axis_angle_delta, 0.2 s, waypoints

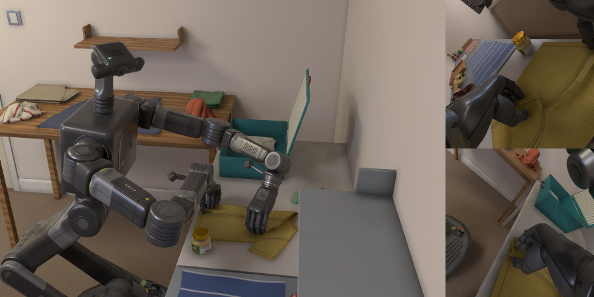R 358 32 20, 1 0 -100, 0 100 0, 22, tips 15 28 124, 21 65 125, 4 65 125, -13 66 122, -28 68 109. L 549 -52 20, 0 0 -100, 43 90 0, 30, tips 15 -24 124, 21 -69 125, 4 -69 125, -12 -70 122, -28 -72 109. Base. Camera 636 -1375 951, -13 89 -44, 99 15 0

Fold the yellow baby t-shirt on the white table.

right position: 0.0 0.0 0.0; gripper: 1.5; thumb: 0.0 0.4 0.0; index: 0.0 -0.3 0.0; middle: 0.0 -0.5 0.0; ring: 0.0 -0.5 0.0; little: 0.0 -0.5 0.0
left position: 0.0 0.0 0.0; gripper: 2.0; thumb: 0.0 -0.6 0.0; index: 0.0 0.5 0.0; middle: 0.0 0.5 0.0; ring: 0.0 0.6 0.0; little: 0.0 0.5 0.0
base: 0.0 0.0 0.0
